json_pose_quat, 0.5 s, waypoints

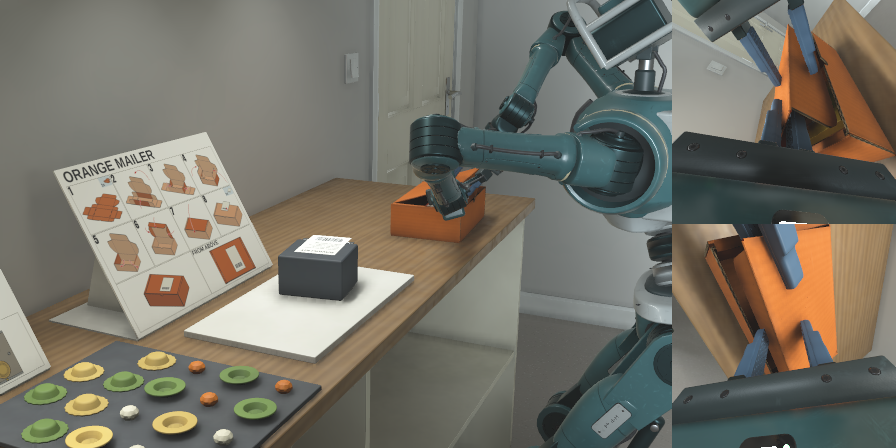R 415 -117 112, 56 0 -83, 83 1 56, 41. L 431 -54 112, 33 -93 -15, -32 4 -95, 7. Base. Camera -137 1731 548, 41 -87 -27, -90 -43 0
{"right": {"position": [0.415, -0.117, 0.112], "rotation": [0.206, 0.674, 0.679, 0.206], "gripper": 0.041}, "left": {"position": [0.431, -0.054, 0.112], "rotation": [0.015, -0.234, 0.720, -0.653], "gripper": 0.007}, "base": [0.000, 0.000, 0.000]}

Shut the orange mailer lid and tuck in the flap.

{"right": {"position": [0.406, -0.118, 0.116], "rotation": [0.135, 0.687, 0.702, 0.133], "gripper": 0.080}, "left": {"position": [0.430, -0.055, 0.114], "rotation": [0.012, -0.231, 0.719, -0.656], "gripper": 0.000}}
